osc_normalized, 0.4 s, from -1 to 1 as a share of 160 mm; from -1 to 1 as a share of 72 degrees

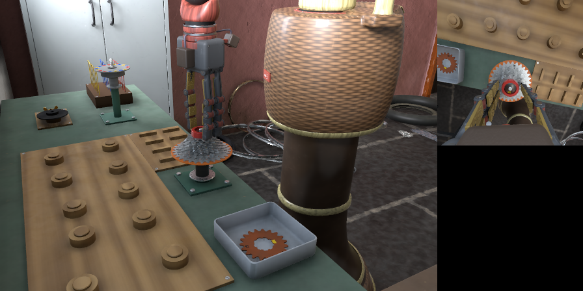R 451 346 133, 0 0 -100, 51 -86 0, 54. Camera 554 1088 421, -17 -90 -41, -98 18 0

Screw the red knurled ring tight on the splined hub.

[0.000, 0.000, 0.000, -0.001, 0.003, 0.637, 0.19]
